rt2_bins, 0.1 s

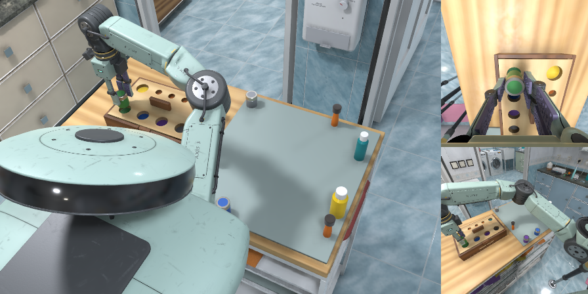R 603 442 126, 0 0 -100, 100 2 0, 34. Base. Camera -87 -342 997, 55 36 -75, 48 -88 -8

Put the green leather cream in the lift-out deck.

0 128 128 122 128 128 128 254 128 128 128
